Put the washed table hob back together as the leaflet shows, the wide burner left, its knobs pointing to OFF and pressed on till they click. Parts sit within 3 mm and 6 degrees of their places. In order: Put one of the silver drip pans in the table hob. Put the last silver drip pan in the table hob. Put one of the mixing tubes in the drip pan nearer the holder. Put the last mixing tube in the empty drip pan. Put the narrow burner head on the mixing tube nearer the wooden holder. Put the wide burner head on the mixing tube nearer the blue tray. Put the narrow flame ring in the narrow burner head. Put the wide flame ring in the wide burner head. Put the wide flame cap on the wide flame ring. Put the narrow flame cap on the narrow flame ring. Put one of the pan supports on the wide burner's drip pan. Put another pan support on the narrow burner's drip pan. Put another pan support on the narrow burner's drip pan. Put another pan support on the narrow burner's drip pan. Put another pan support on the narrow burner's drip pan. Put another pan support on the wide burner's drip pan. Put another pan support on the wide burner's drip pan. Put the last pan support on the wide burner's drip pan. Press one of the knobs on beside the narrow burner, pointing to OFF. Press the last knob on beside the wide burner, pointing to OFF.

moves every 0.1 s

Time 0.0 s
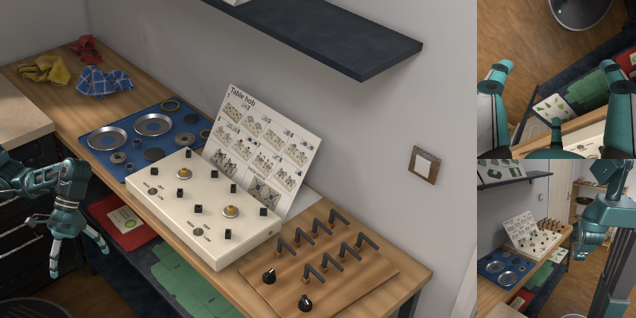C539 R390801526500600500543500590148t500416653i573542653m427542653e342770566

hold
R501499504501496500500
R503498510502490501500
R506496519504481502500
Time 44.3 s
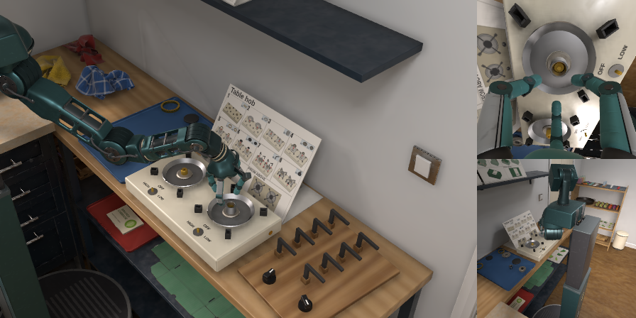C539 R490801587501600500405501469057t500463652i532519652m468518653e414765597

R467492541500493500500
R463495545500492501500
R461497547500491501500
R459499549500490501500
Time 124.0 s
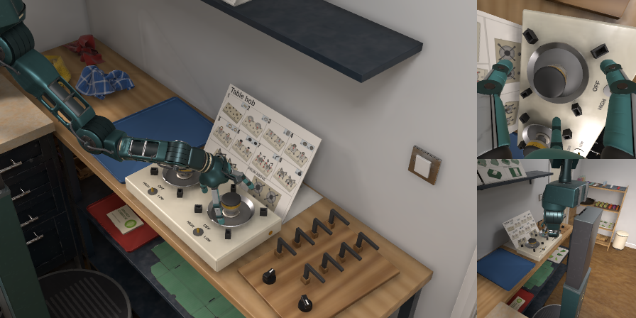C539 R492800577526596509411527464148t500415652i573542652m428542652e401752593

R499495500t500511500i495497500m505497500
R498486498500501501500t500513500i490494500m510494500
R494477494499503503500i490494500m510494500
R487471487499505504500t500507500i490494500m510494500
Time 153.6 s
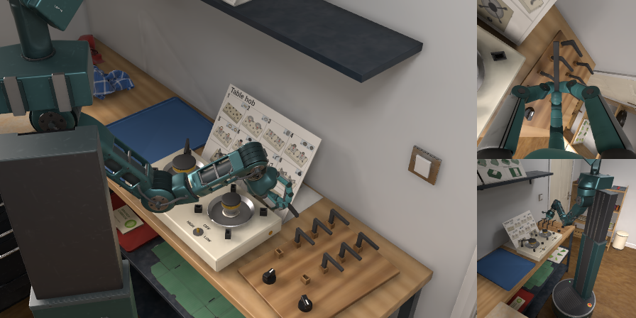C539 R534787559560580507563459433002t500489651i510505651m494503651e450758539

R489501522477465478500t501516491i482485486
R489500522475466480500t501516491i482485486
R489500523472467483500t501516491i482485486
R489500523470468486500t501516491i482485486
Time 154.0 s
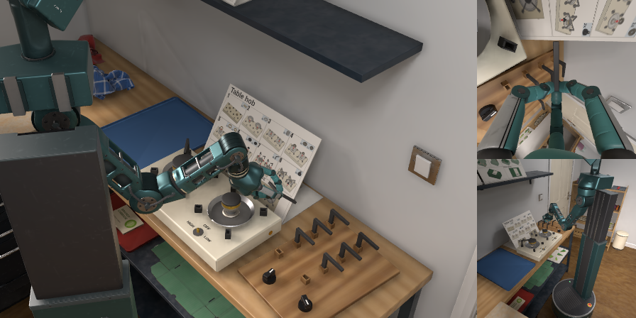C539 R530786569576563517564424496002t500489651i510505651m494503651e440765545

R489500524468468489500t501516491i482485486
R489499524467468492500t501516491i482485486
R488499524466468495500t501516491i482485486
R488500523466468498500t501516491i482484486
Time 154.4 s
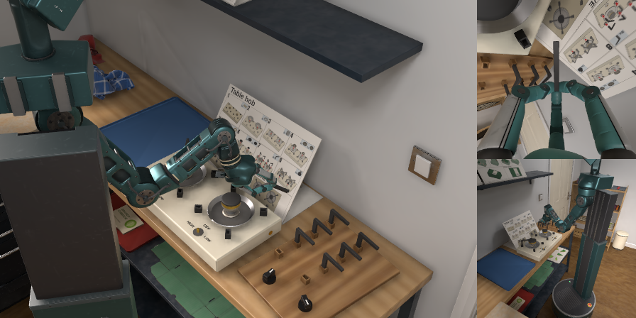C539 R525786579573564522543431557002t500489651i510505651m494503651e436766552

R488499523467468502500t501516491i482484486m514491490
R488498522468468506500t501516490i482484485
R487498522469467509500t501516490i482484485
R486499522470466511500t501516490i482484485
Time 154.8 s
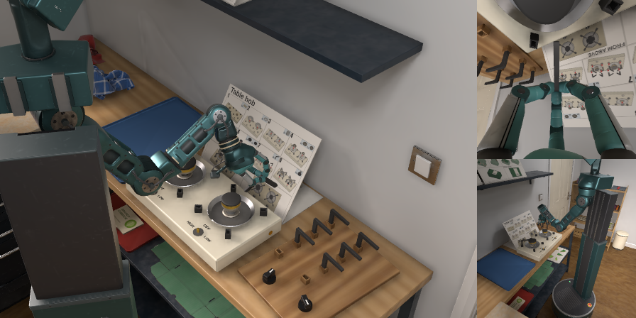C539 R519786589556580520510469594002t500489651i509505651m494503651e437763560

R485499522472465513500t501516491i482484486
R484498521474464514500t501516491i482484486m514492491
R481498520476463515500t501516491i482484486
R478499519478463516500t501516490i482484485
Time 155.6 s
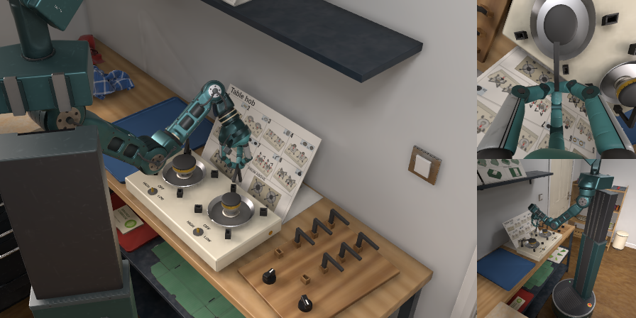C539 R501787603507600498424507564002t500489651i509505651m494504651e439755574

R487508508494485509500t501517490i482483485
R493509504496493506500t501517491i482483485
R498506501t501517490i482483485m513492492
R499502500500500501500t501517490i482483485m513492492
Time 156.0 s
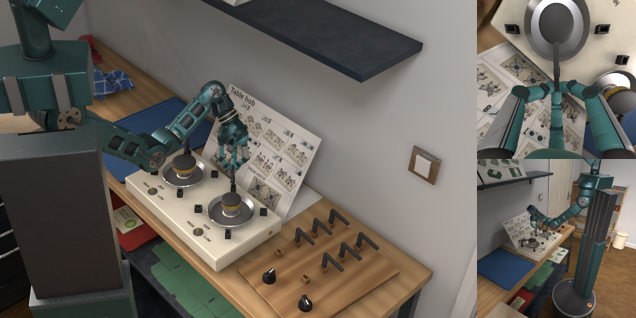C539 R498790605500600493417504556002t500489651i509505651m494504651e439754575

R500500500t501517490i482483485m512492492
Rt501517490i482483485
Rt501517490i482483485
Rt501517490i482483485
Rt501517490i482482484
Rt501517490i482482484
R499500500499500501500t501517490i482482484
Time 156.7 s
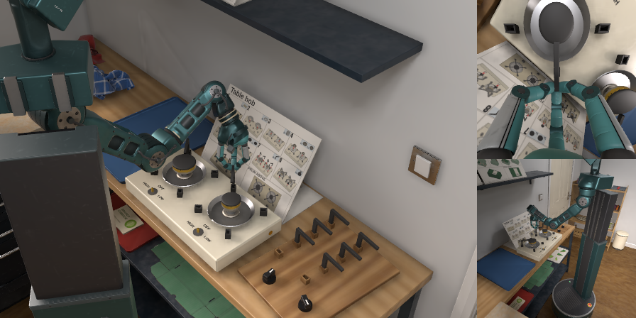C539 R498790605500600493418504556002t500489651i509505651m494504651e439754575

Rt501517490i482482484m512493492
R500500501500500500500t501517490i482482485
Rt501517490i482482485
Rt501517490i482482485m511493493
Rt502517490i482482485m511493493
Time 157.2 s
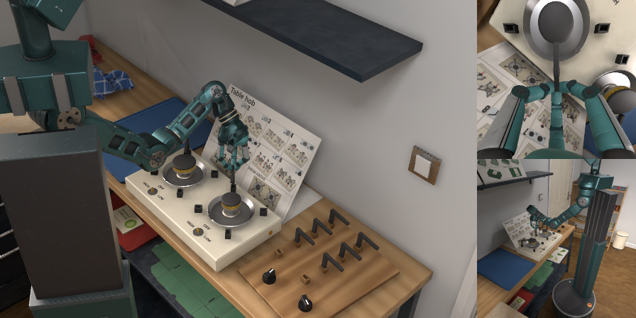C539 R498791605499600493418504556003t500489651i509505651m494504651e439754576

R500501498497500500500t502517490i482482485m511493493
R500503496493501500500t502517490i482482485m511493493
R500506497492501501500t502517490i482482484m511493493
R500508499495500501500t502517490i482482484m511493493
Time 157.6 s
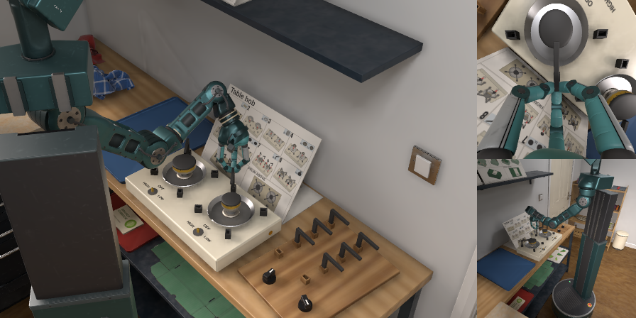C539 R498793604498599485418507557003t500489651i509505651m494504651e439753577

R500507499t502517489i482482484m511493493
Rt502517489i482482484m511493493
Rt502516490i483482485m510493493
Rt502516490i483482485
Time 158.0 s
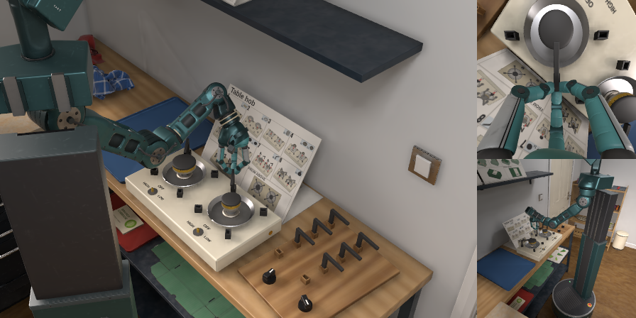C539 R498793603499599484418508556002t500489651i509505651m494504651e439753577

Rt502516491i483482486
R500500500t502516490i483482485m510493494
R500498500t502516490i483482485m510494494
R500495500t502517490i483482485
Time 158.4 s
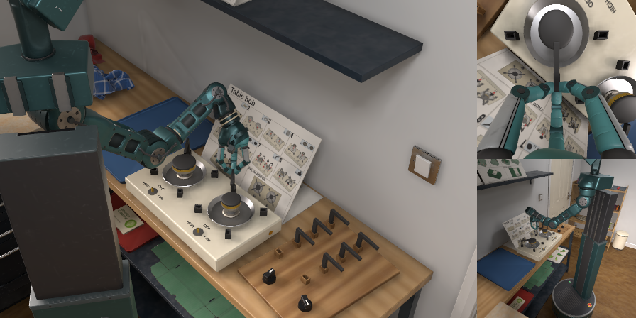C539 R498793603498599484418508556003t500489651i509505651m494504651e439753577

R500493500t502517490i483482485
R500495500499500500500t502517490i483482485
R500499501496500500500t502516490i483482485
R499502501495500500500t502516490i483482485m510494494
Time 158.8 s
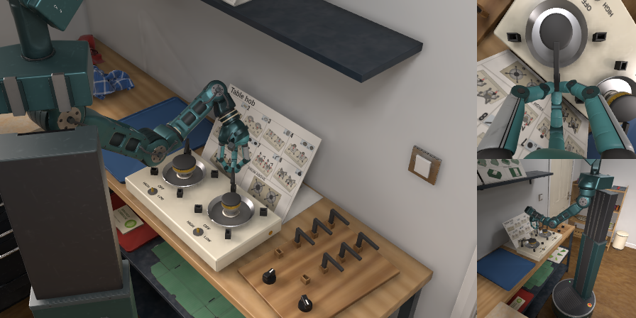C539 R498792603498598481418510556003t500489651i509505651m494504651e440752578

R500505501t502517490i483481485m509494494
R500506500t502517490i483481484m509494494
R500504500t502517491i483481485m509494495
Rt502516491i483481485m509494495
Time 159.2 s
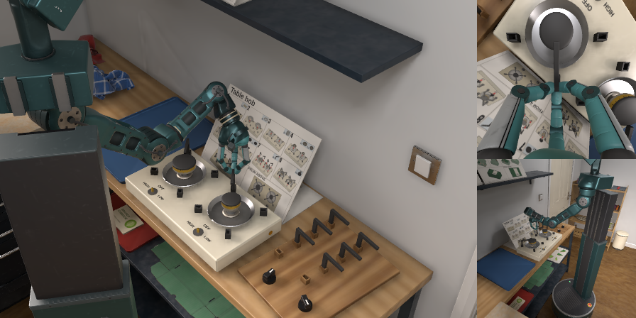C539 R499794604499598479418511556003t500489651i509505651m494504651e440751579

Rt502516491i484481485m509494495
Rt502517490i484481485
R500500500t502517490i484481485
R500497500t502517490i484481485
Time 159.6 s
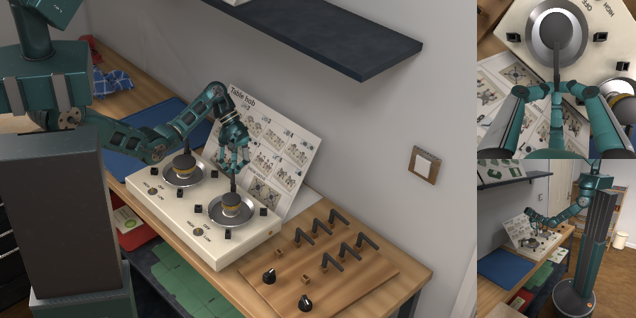C539 R498793604498598479418510556003t500489651i509505651m493504652e440751579

R500495500t502517490i484481485
R500494500t502517490i483481485m509494495
R499495499503500500500t502517490i483481485m509494495
R499498498508500499500t502517490i484481485m509494495
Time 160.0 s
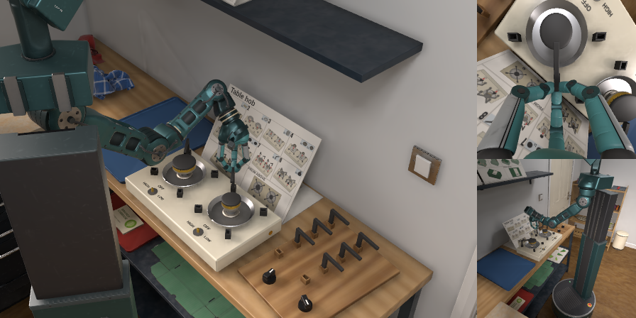C539 R498792604499598481418510556003t500489651i509505651m493504652e440752579

R500502498508500499500t502517490i484481485m509494494
R500506499t502517490i484481485m509494494
R500506500501500500500t502517490i483481485m509494494
R500504500t502517490i483481485m508494495
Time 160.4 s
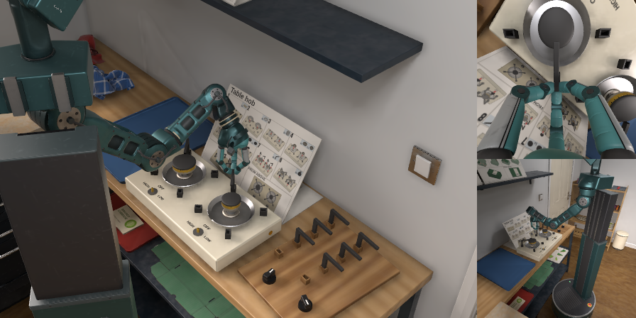C539 R498793603499599488418506557003t500489651i509505651m494504652e439754576

Rt502517490i484481485m508494495
Rt502517490i484481485m508494495
Rt502517490i484481485m508494495
R500500500t502517490i484481485m508494495
R500498500t502517490i484481485m508494495
R500496500t502517490i484481485m508494495
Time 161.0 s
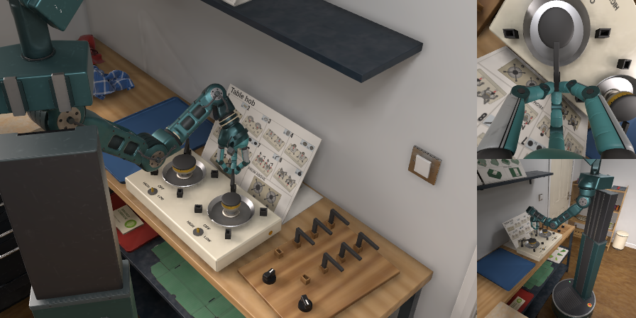C539 R498793603499599488418506557003t500489651i509505651m494504652e439754576

R500494500t502517490i483481485m508494495
R500495501498500500500t502517490i483481485m508494495
R500497501494500501500t502517490i484481485m508494495
R500500502491500501500t502517490i484481485m508494495
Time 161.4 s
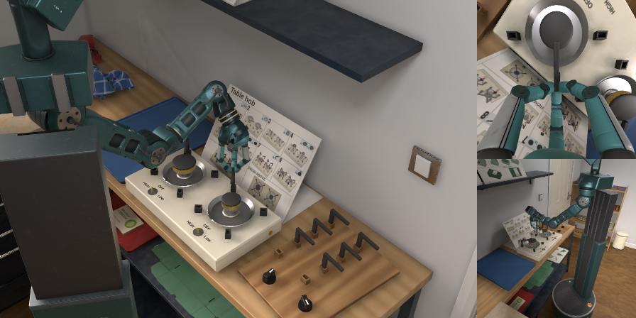C539 R499792603499599483418508556003t500489651i509505651m494504652e439753577

R500501502490500501500t502517490i484481485m508494495
R500503502493500500500t502517490i483481485m508494495
R499505500t502517490i483481485m508494495
R499506499t502517490i484481485m508494495
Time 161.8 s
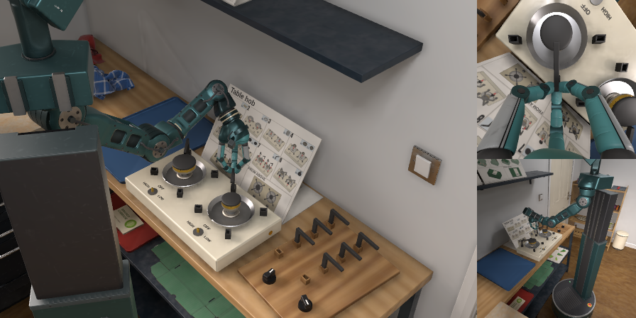C539 R498793604498597475418513555003t500489651i509505651m493504652e440750581

Rt502517490i484481485m508494495
Rt502517490i484481485m508494495
Rt502517490i484481485m508494495
Rt502517490i484481485m508494495
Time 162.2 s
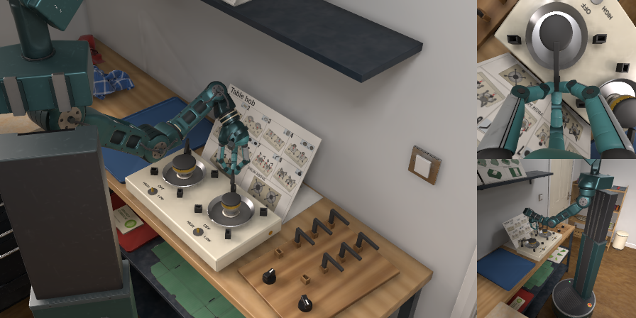C539 R498794604498597475418513555003t500489651i509505651m493504652e440750580

Rt502517490i484481485m508494495
R500500500t502517490i484481485m508494495
R500501500t502517490i484481485m508494495
R500504500t502517490i484481485m508494495
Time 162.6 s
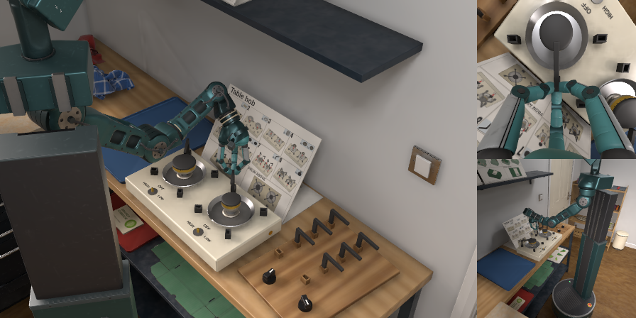C539 R499794604498597475418513555003t500489651i509505651m493504652e440750580

R500508500t502517490i484481485m508494495
R499510500t502517490i484481485m508494495
R500508500t502517490i484481485m508494495
R500504500t502517490i484481485m508494495
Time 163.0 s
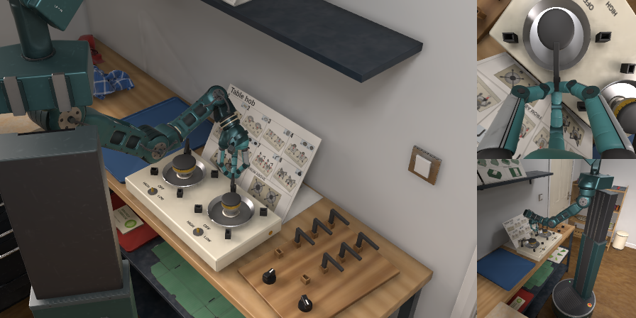C539 R498798603498597475418513555003t500489651i509505651m493504652e440751580

R500501500t502517490i484481485m508494495
Rt502517490i484481485m508494495
Rt502517490i484481485m508494495
Rt502517490i484481485m508494495
Rt501509496i491491494m504497498
Rt500499500i499500500m501500500
R500499500i501500500m499500500
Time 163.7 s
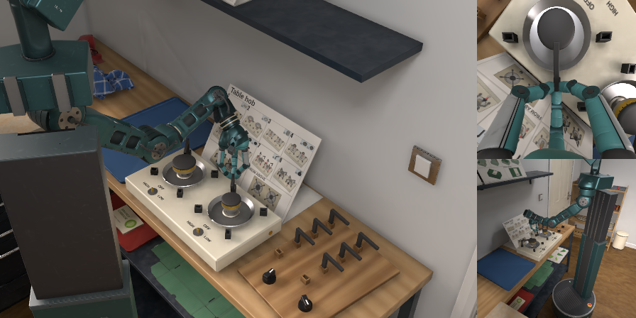C539 R498798603498597475418513555004t500489652i510506652m493504652e439751580

R500498500t500499500i501501500m499501500
Rt500499499i501501499m498501499
R500498500t500498499i502501499m497502499
R499492500t500490500i508505500m489506500
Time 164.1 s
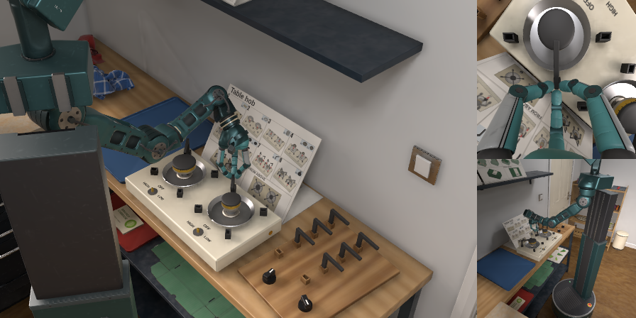C539 R498798604498597475418513555008t500486651i512507651m492505651e440751580

R498483501t500486501i512507501m486508501
R491478503500497501500t500489501i509505501
R481477505501492501500i505503501m492504501
R468481508503486502500i502501500
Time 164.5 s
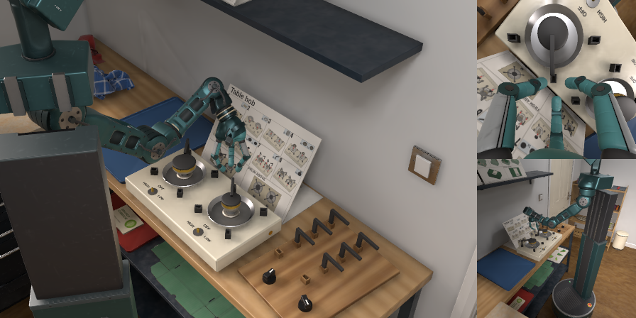C539 R495790605499597476415512551035t500473652i522513652m479512652e437752580

R457486511505480503500
R450491514506474504500
R446495515506470504500
R445498515507467504500
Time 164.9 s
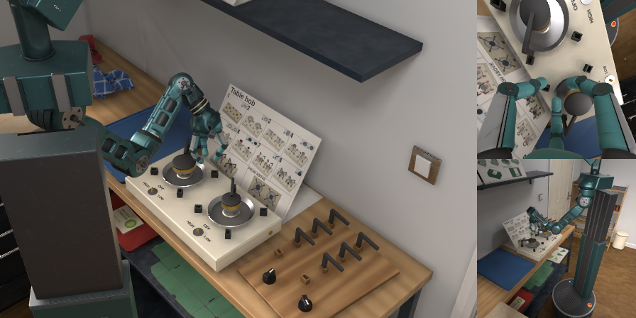C539 R475785610502599484402505519036t500473652i523513652m477513653e425762576

R445499515507465504500
R446500515507466504500
R448502515506468504500
R453503514505472504500
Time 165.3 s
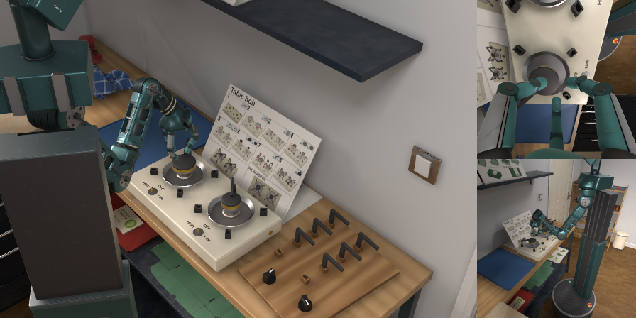C539 R453785616503600495404501472037t500473652i523513652m477513653e412769568

R460504512504477503500
R470505509503483502500
R479507507502488502500
R488506504502493501500
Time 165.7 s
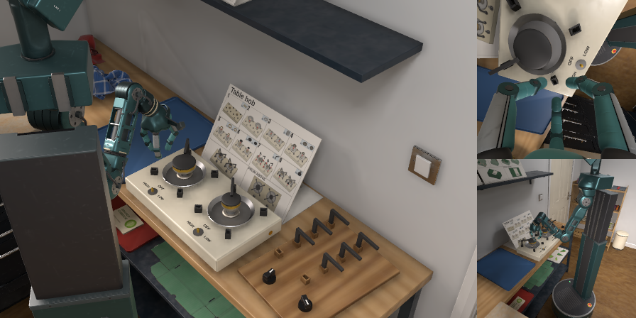C539 R439787620501600499415500447037t500473652i523513652m477513653e407771564

hold
hold
hold
B499500503
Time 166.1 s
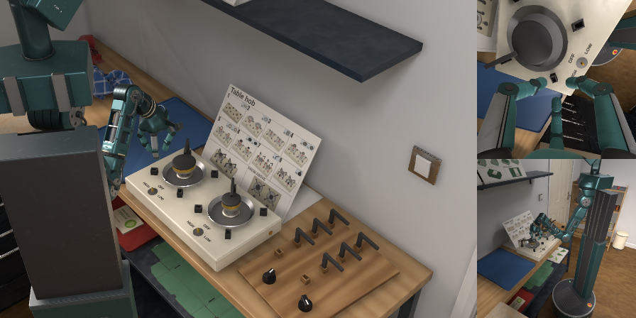C539 R438788621500600500417501445037t500473652i523513652m477513653e406772562

B498500513
B495500528
R499500500 B492500543
B489499555
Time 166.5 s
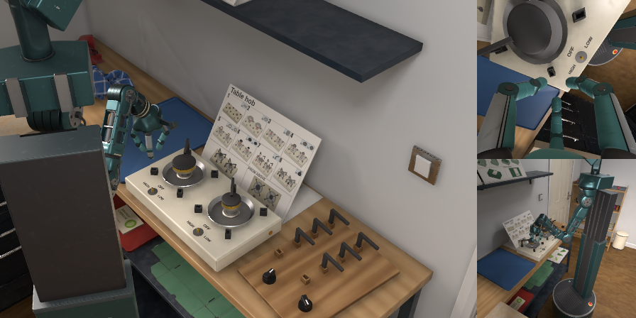C539 R431788622500600500420500439037t500473652i523513652m477513653e404772561

R498499499 B487499565
B486499572
B486499576
B485499578
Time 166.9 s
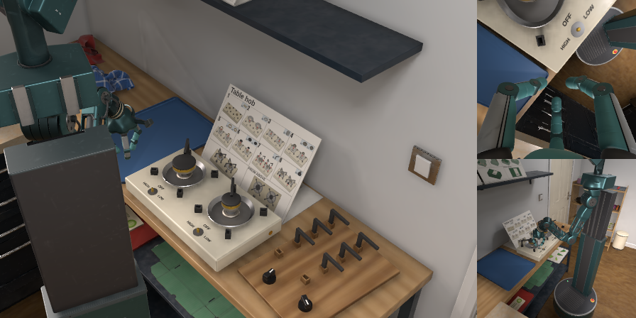C539 R410788620500600501434501425037t500473652i523513652m477513653e396772555

B485499576
B486499570
B488499562
B490499551
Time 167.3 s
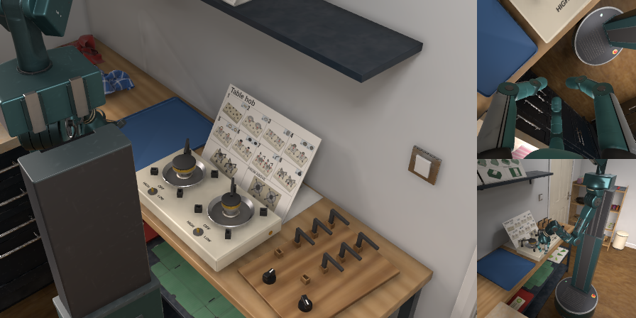C539 R392788615500600501449501414037t500473652i523513652m477513653e389772548

B493500539
B496500524
R501501501499500500500
hold
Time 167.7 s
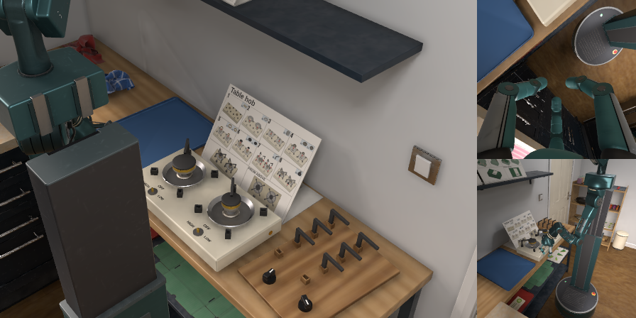C539 R383788611500600501458501409037t500473652i523513652m477513653e387772545

R501500501
hold
hold
hold
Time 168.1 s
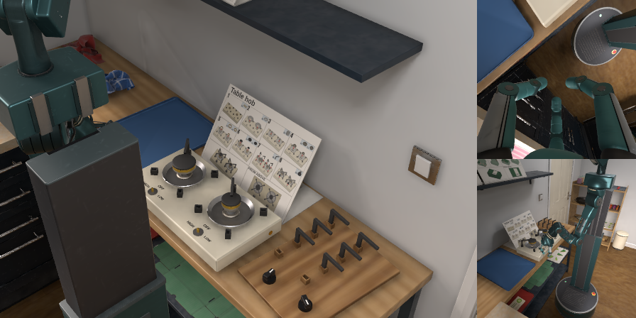C539 R384788612500600500458500409037t500473652i523513652m477513653e387772545

hold
hold
B497500500
B487500500
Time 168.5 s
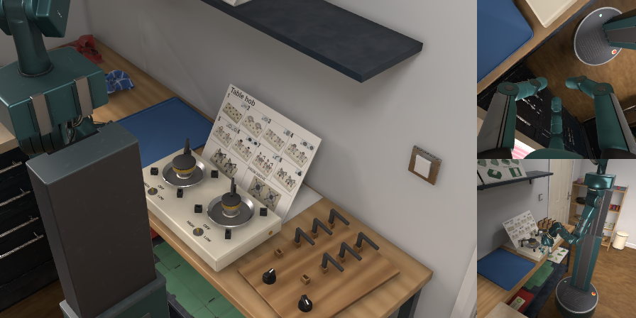C539 R384788611500600500458500409037t500473652i523513652m477513653e387772545

B474500500
B462500500
B451500500
B442500500
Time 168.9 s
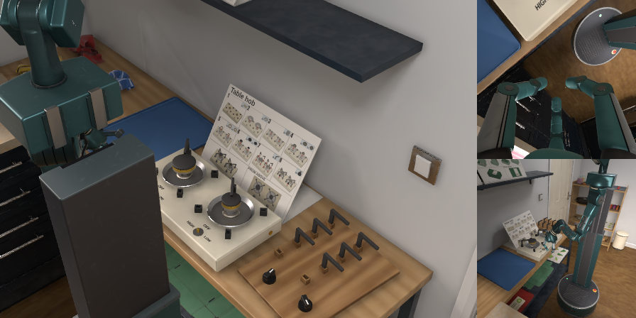C539 R395788598500600500458500409037t500473652i523513652m477513653e397772534

B436500500
B434500501
B433500501
B435500500
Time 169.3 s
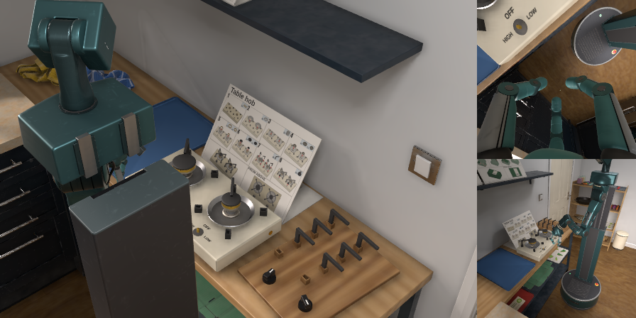C539 R413788577500600500458500409037t500473652i523513652m477513653e414772514

B440500500
B448500500
B458500500
B470500500
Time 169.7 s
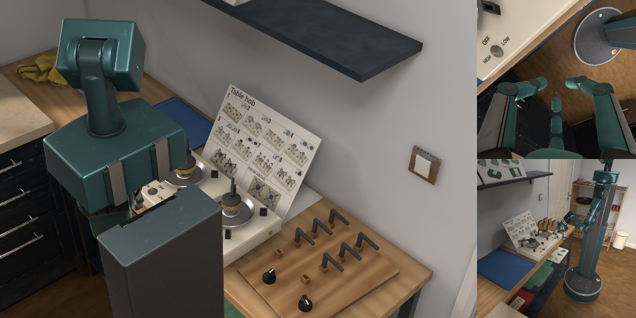C539 R427788561500600500458500409037t500473652i523513652m477513653e429772497

B483500500
B494500498
B501500492
B503500482
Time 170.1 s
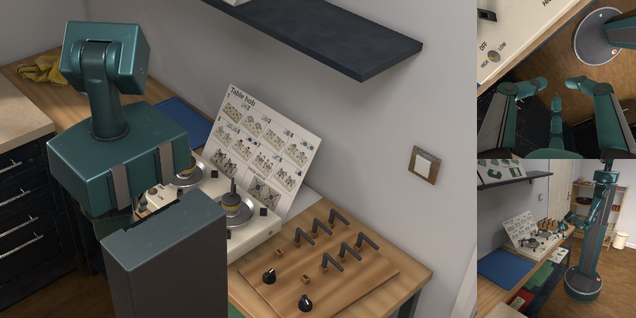C539 R429788560500600500457500410037t500473652i523513652m477513653e432772494

B504500470
B504500459
R503499499 B505500450
R502500500 B505500442
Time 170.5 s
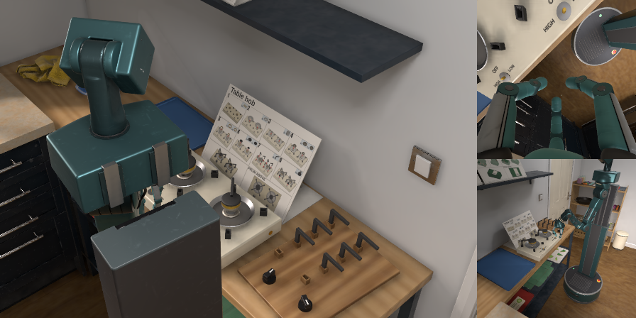C539 R442788564500600500446500416037t500473652i523513652m477513653e436772497

B506500435
B507499428
R500500500 B508499423
B509499419
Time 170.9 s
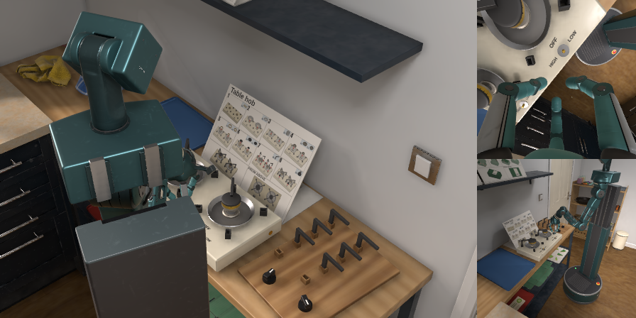C539 R464788566500600500430500429037t500473652i523513652m477513653e444772502

B509499417
B508499416
B508499417
B508499419
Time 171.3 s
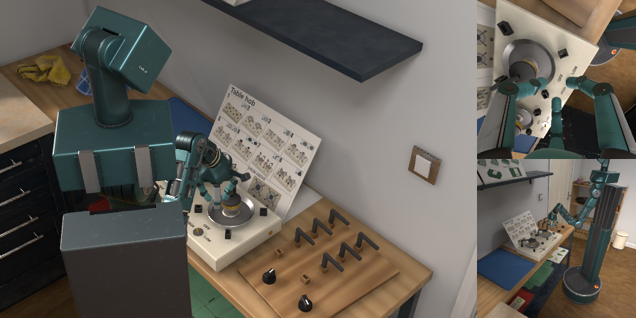C539 R490788562500600500415500448037t500473652i523513652m477513653e455772505

B508499422
B507499427
B507499433
B506499440
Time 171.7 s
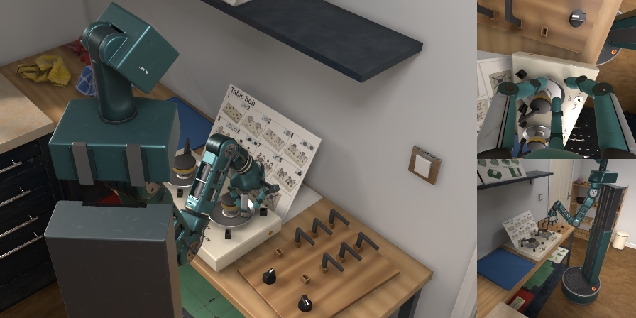C539 R510788554500600500406500467037t500473652i523513652m477513653e464772506

B505499448
B504500457
B503500467
R499500500 B502500477
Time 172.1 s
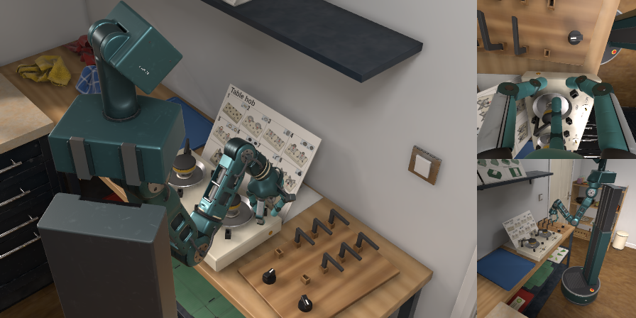C539 R521788548500600500402500478037t500473652i523513652m477513653e470772505

R499500501 B501500488
hold
B500500499
B500500498
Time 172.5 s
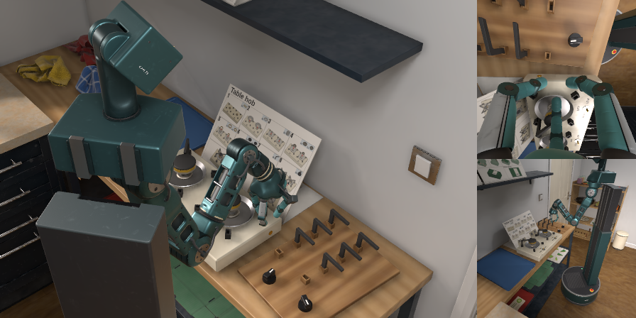C539 R522788547500600500402500479037t500473652i523513652m477513653e471772505

B500500495
R500500500 B501500493
B501500492
B501500491
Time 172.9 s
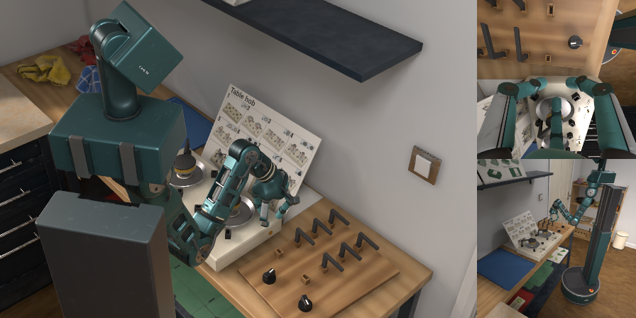C539 R523788546500600500402500481037t500473652i523513652m477513653e472772505

B501500489
B501500488
B501500487
B501500486
